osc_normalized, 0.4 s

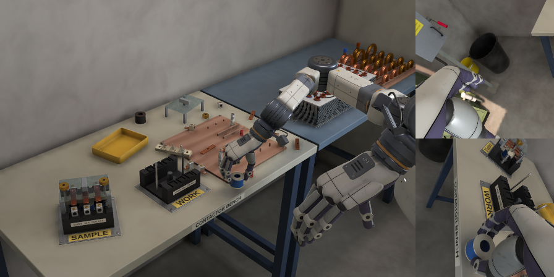R 522 -283 45, 2 0 -100, 99 10 2, 34, tips 15 23 124, 24 71 126, 6 72 125, -10 40 61, -21 40 55. L 527 337 390, 0 0 -100, -100 0 0, 96, tips 15 12 123, 21 -106 124, 4 -106 125, -13 -107 122, -28 -104 102. Base. Camera 836 896 904, -16 -84 -51, -99 17 3

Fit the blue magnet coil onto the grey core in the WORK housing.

[0.454, -0.115, 0.293, 0.000, 0.000, 0.000, 0.61, 0.000, 0.000, 0.000, 0.000, 0.000, 0.000, 0.000, 0.000, 0.000, 0.001, 0.006, -0.021, -0.005, 0.004, -0.017, 0.000, 0.000, 0.000, 0.000, 0.000, 0.000, -1.00, 0.000, 0.000, 0.000, 0.000, 0.000, 0.000, 0.000, 0.000, 0.000, 0.000, 0.000, 0.000, 0.000, 0.000, 0.000, 0.000, 0.000, 0.000]
